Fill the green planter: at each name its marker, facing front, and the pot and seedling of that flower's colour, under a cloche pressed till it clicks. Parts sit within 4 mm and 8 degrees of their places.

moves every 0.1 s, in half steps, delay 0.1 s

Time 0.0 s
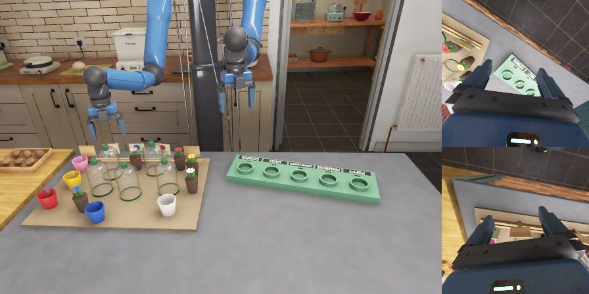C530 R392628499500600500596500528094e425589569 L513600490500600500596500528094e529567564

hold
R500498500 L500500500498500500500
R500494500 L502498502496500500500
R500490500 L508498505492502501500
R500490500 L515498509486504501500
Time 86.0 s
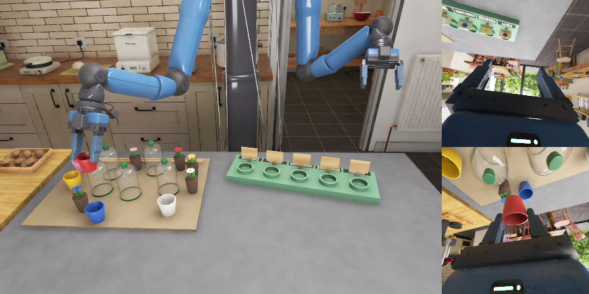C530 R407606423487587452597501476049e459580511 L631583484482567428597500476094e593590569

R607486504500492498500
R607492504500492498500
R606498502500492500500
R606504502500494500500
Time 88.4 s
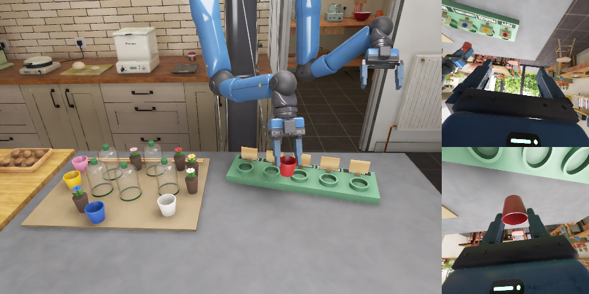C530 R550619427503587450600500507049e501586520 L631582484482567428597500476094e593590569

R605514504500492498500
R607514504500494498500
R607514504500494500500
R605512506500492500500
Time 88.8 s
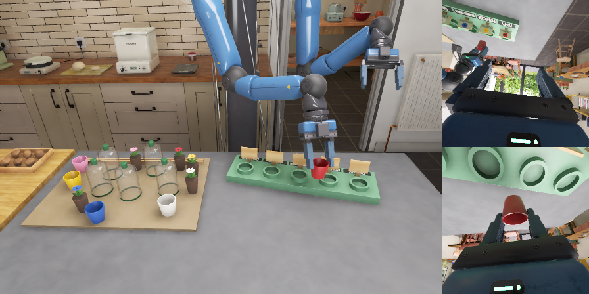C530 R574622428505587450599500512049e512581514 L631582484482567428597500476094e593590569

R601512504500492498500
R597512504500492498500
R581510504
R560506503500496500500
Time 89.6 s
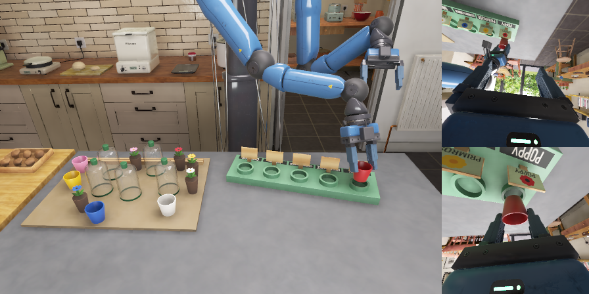C530 R603626429509586451598501518049e534566506 L631583484482567428597500476094e593590569

R500498500
hold
hold
R500500500502498500500
hold
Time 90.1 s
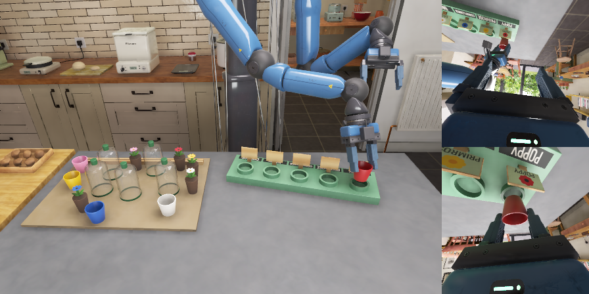C530 R603626429509586451598500518049e534566506 L631583484482567428597500476094e593590569

hold
hold
hold
R500504500498500500500
R500510500496500500500
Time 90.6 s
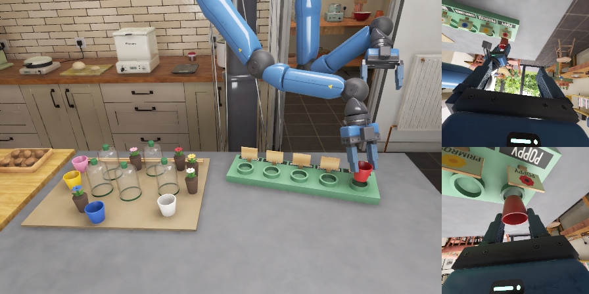C530 R603626429509587451598500519049e534566506 L631582484482567428597500476094e593590569

R500516500
R500518500
R500518500
R498518500
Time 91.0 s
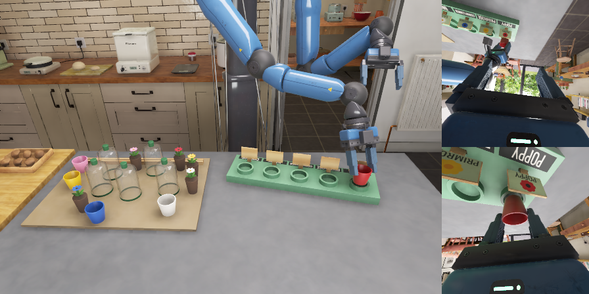C530 R603629429509586450598501519049e535565506 L631583484482567428597500476094e593590569

R498514500
R500510500
R500504502
R500502502
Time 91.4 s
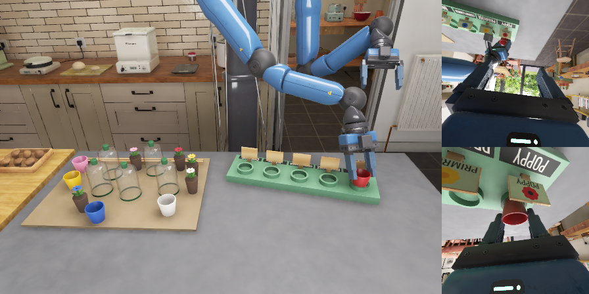C530 R603633429509586450598501519049e535565505 L631583484482567428597500476094e593590569

hold
hold
R500498500500500498512
hold
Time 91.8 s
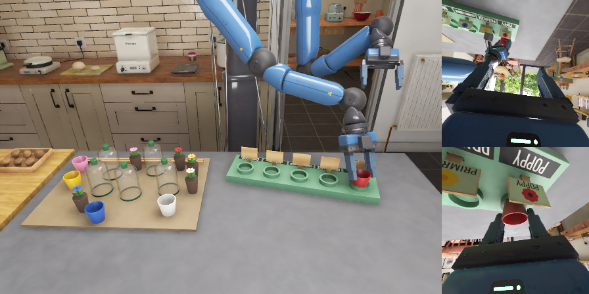C530 R603633429509586450598501519049e535565505 L631583484482567428597500476094e593590569

R498500500
hold
hold
hold
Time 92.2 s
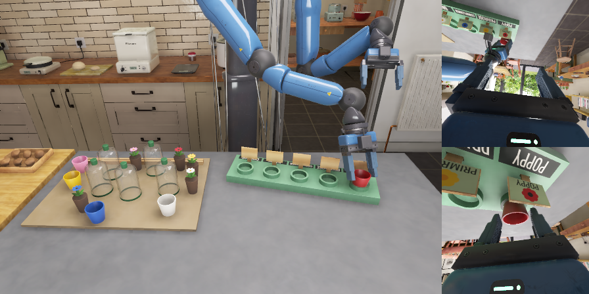C530 R603633429510586450598500519061e535565505 L631582484482567428597500476094e593590569

hold
hold
R500492500
R500482500
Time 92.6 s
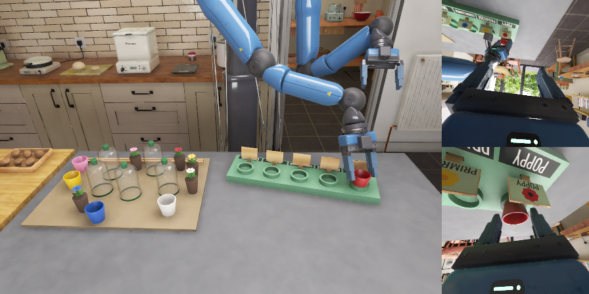C530 R603633429510586450598500519061e535565505 L631583484482567428597500476094e593590569

R496466502
R492450503
R480440502
R462438501502502502500
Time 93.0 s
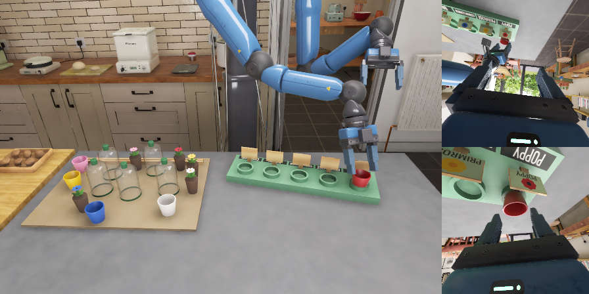C530 R603626429510586450598500519061e533567507 L631583484482567428597500476094e593590569

R440446503502504502500
R422460506504504502500
R404478508
R394488506504504502500
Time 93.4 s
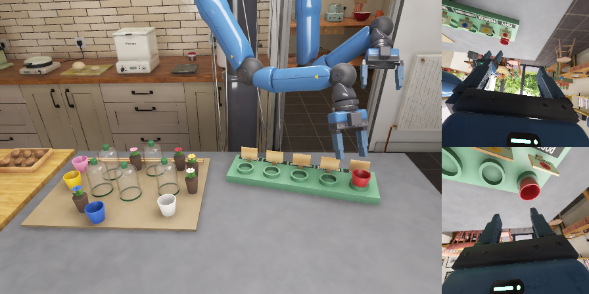C530 R590614430509587451598500517061e525574510 L631583484482567428597500476094e593590569

R388496507506504502500
R388498507506504502503
R388500507504504502500
R390500507504504502500
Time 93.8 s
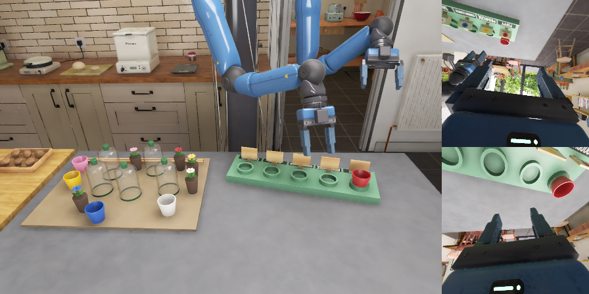C530 R566613432507589455599500515061e510582515 L631582484482567428597500476094e593590569

R390500509506504502500
R390498509506504502500
R390498507504506502500
R390498507504506502500
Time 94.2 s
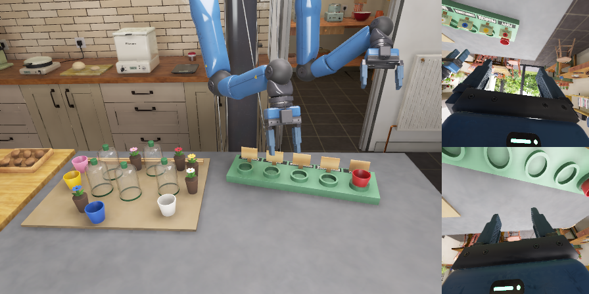C530 R542612434506591458599500513064e499587522 L631582484482567428597500476094e593590569

R390498509504504502500
R390498509506504502500
R390498509506504502500
R390498509504504502500
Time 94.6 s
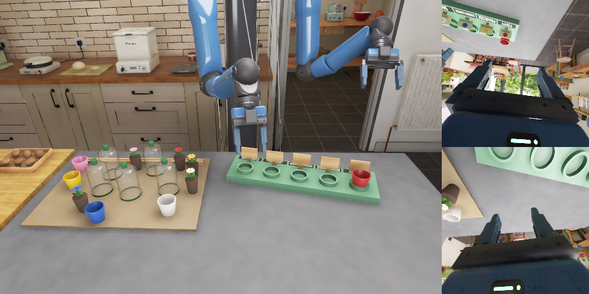C530 R518612435504592461600500509064e490589528 L631582484482567428597500476094e593590569

R392498507504504502500
R392498507506504502500
R390498507506504502500
R390498509504504502500
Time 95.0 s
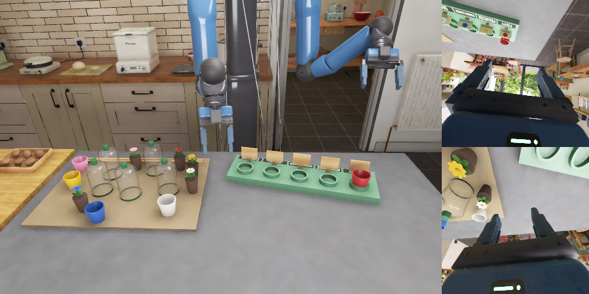C530 R494611437503593465600500507064e486589531 L631582484482567428597500476094e593590569

R390496509504504502500
R390496509506504502500
R390498507506504502500
R392498507504504502500
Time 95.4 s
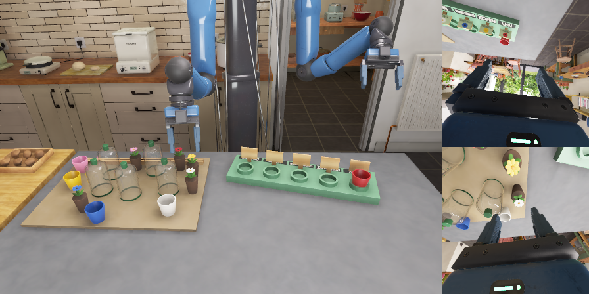C530 R469611439502595468600500504064e482589529 L631582484482567428597500476094e593590569

R392498507504504502500
R390496509506506502500
R390496509506506500500
R390498507504504500500
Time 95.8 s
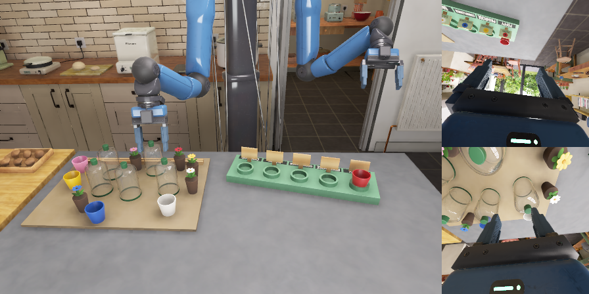C530 R445610441501596472600500501064e476587523 L631583484482567428597500476094e593590569

R390498509506504502500
R392496509506504502500
R392496509504504502500
R392498507504504502500
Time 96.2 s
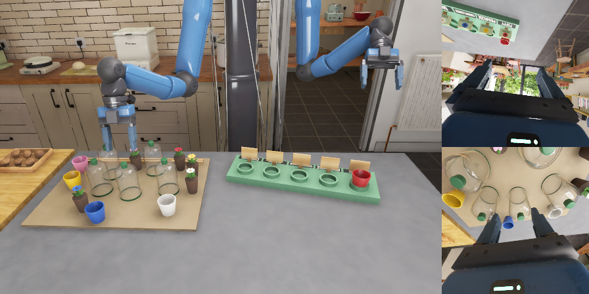C530 R421610443500597476600499498064e465584516 L631582484482567428597500476094e593590569

R392500509506504502500
R392502509506504502500
R398514508504504502500
R408528507504504502500
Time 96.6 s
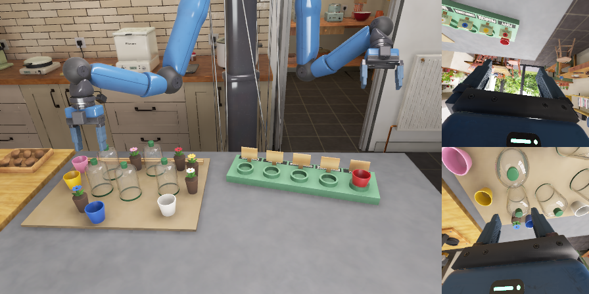C530 R397610444500598480600499495064e451577510 L631582484482567428597500476094e593590569

R424544506
R440556505502502500500
R460560503
R476552500502502502500
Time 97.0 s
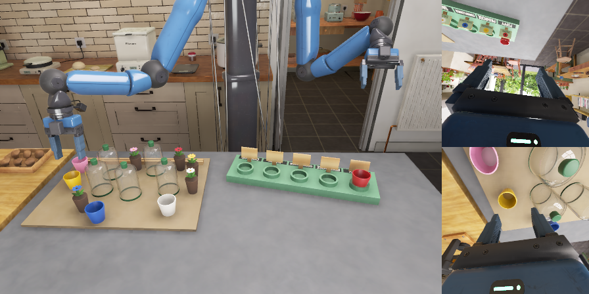C530 R380619446500598482600499494064e441570507 L631582484482567428597500476094e593590569

R490538499
R498522500
R500510500
hold
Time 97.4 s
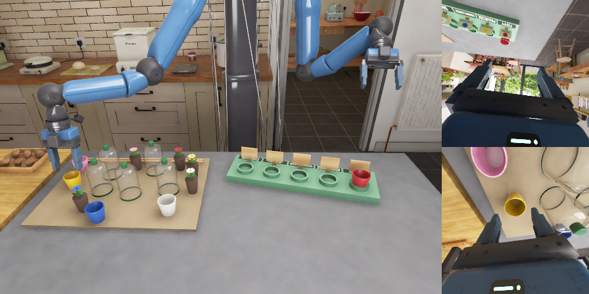C530 R376628446499599483600500493064e439568506 L631582484482567428597500476094e593590569

hold
hold
hold
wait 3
R500508500
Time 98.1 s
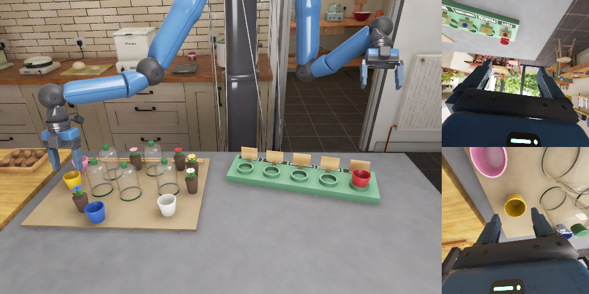C530 R376628446499599483600500493064e439568506 L631582484482567428597500476094e593590569

R500518500
R502528500
R502532500
R500530500
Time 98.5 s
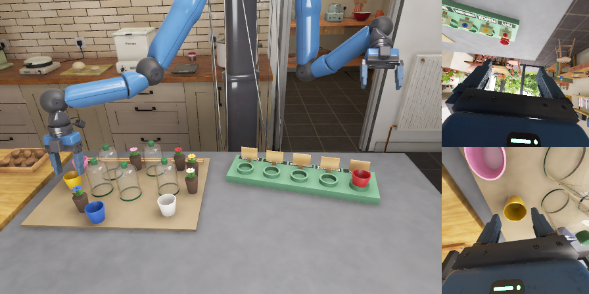C530 R376633446499599483600500493064e439568506 L631582484482567428597500476094e593590569

R500522500498500500481
R500512500
R500506500
hold
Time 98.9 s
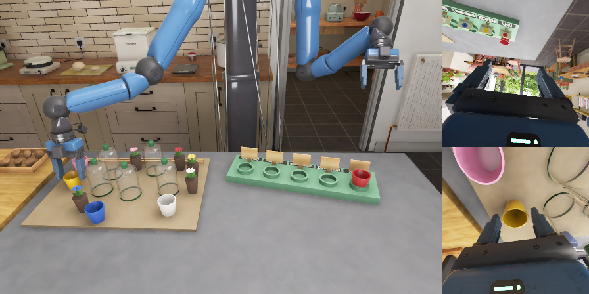C530 R376638446499598482600500493064e439568506 L631582484482567428597500476094e593590569

hold
R500500500
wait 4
R500492500
R502484500
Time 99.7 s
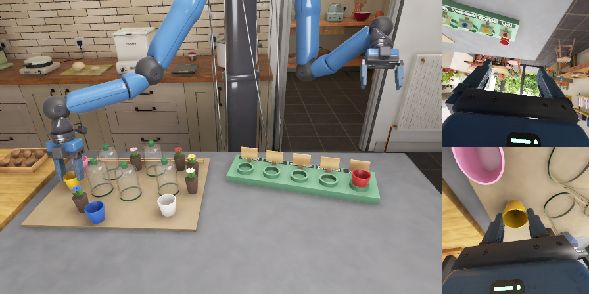C530 R376638446499598482600500493050e438568506 L631582484482567428597500476094e593590569

R504466502
R508448501
R514428499500498500500
R522414498
